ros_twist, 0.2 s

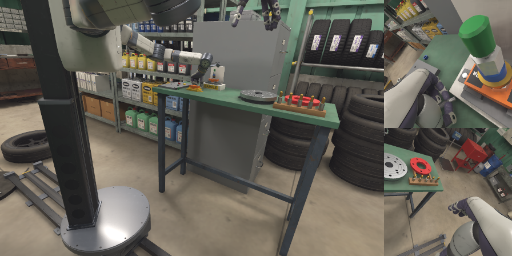R 556 -286 1209, 0 0 -100, 100 0 0, 96, tips 15 -12 123, 21 106 124, 4 106 125, -13 107 122, -28 104 102. L 587 409 875, 0 0 -100, 25 -97 0, 0, tips 18 -35 105, 19 -53 107, 6 -43 71, -10 -40 63, -21 -40 57. Base. Camera 228 -903 1129, 23 90 -38, 97 -22 5

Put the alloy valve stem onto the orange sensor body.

right_twist: {linear: {x: 0.000, y: 0.000, z: 0.000}, angular: {x: 0.00, y: 0.00, z: 0.00}}
right_gripper: {position: 0.096}
right_thumb: {thumb_x: 0.000, thumb_y: 0.000, thumb_z: 0.000}
right_index: {index_x: 0.000, index_y: 0.000, index_z: 0.000}
right_middle: {middle_x: 0.000, middle_y: 0.000, middle_z: 0.000}
right_ring: {ring_x: 0.000, ring_y: 0.000, ring_z: 0.000}
right_little: {little_x: 0.000, little_y: 0.000, little_z: 0.000}
left_twist: {linear: {x: 0.000, y: -0.001, z: 0.035}, angular: {x: 0.00, y: 0.00, z: 0.00}}
left_gripper: {position: 0.000}
left_thumb: {thumb_x: 0.000, thumb_y: -0.006, thumb_z: -0.001}
left_index: {index_x: 0.000, index_y: 0.000, index_z: 0.000}
left_middle: {middle_x: 0.000, middle_y: 0.000, middle_z: -0.006}
left_ring: {ring_x: 0.000, ring_y: 0.000, ring_z: -0.006}
left_little: {little_x: 0.001, little_y: -0.003, little_z: -0.006}
cmd_vel: {linear: {x: 0.000, y: 0.000}, angular: {z: 0.00}}
